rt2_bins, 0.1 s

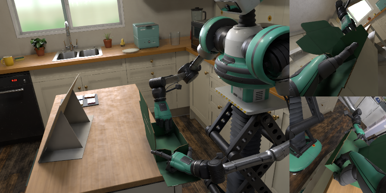R 332 -109 897, 2 -24 -97, -3 97 -24, 19, tips 15 36 123, 23 70 125, 6 69 124, -10 42 61, -21 40 55. L 380 125 840, 38 -47 -80, -49 63 -60, 0, tips 113 -54 57, 21 -44 62, 6 -46 60, -19 -145 97, -24 -37 54. Base. Camera 603 919 1516, -16 -91 -39, -98 20 -8

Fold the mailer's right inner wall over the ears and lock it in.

0 128 128 128 128 128 128 255 128 129 128 128 128 128 128 128 128 128 128 128 128 128 128 128 128 128 128 128 128 255 128 128 128 128 128 128 128 128 128 128 128 128 128 128 128 128 128 128
